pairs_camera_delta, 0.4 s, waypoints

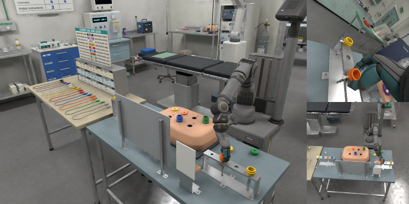R 314 243 996, 4 92 40, -6 40 -91, 33, tips 12 15 105, 20 60 105, 5 61 105. Base. Camera 757, -4 -91 -40

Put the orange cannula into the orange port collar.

position x=-1 y=-10 z=-4 grip=-17 thumb thumb_x=+2 thumb_y=+17 thumb_z=-3 index index_x=-1 index_y=-9 index_z=-1 middle middle_x=+0 middle_y=-8 middle_z=-2 | base forward=+0 left=+1 turn_left=+0.0
